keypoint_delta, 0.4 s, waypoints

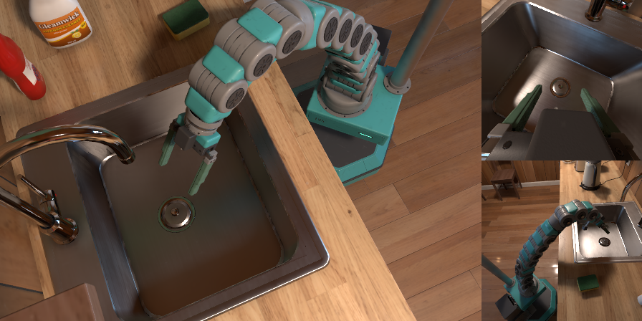R -159 849 311, -41 82 -41, -71 0 71, 80. Camera 1775, -4 93 37, 100 4 0

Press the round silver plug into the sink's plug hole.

done
